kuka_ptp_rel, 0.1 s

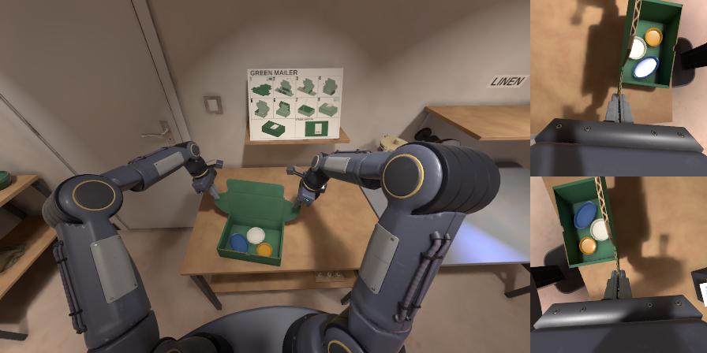R joints -20 26 -28 101 12 51 -81, 477 -189 211, 10 29 -95, 93 -37 -2, 2. L joints 6 49 21 66 -18 74 -87, 573 125 205, -10 -30 -95, -97 24 2, 2. Torso joints 488. Base. Camera 55 -11 768, 73 -10 -68, -13 -99 0

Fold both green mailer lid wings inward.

R: PTP_REL {A1 -3.87, A2 -0.92, A3 -2.88, A4 2.61, A5 -0.34, A6 -3.04, A7 8.22}
R: GRIP(0.0)
L: PTP_REL {A1 -0.32, A2 -2.55, A3 -1.48, A4 4.19, A5 1.01, A6 -4.21, A7 7.10}
L: GRIP(0.4)
